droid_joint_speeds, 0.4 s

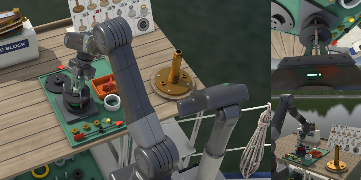R joints -7 50 74 24 67 58, 576 87 129, -18 36 -91, -89 -46 0, 23. Torso joints 522. Base. Camera -602 515 1580, 56 -34 -76, -46 -89 6

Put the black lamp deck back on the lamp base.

[0.00, 0.02, 0.00, 0.00, -0.01, -0.01, 0.66, 0.000, 0.000, 0.000, 0.000]
